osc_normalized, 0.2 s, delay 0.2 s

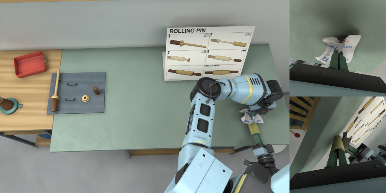R 448 86 42, 71 68 -19, -41 62 67, 7. L 511 144 58, -14 -14 -98, 69 -73 1, 3. Base. Camera -76 362 1097, 29 23 -93, 63 -78 0

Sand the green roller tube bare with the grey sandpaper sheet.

[0.003, -0.002, -0.004, 0.038, 0.030, -0.008, 0.60, -0.177, -0.170, 0.045, 0.000, 0.000, 0.000, 0.89, 0.000, 0.000, 0.000]
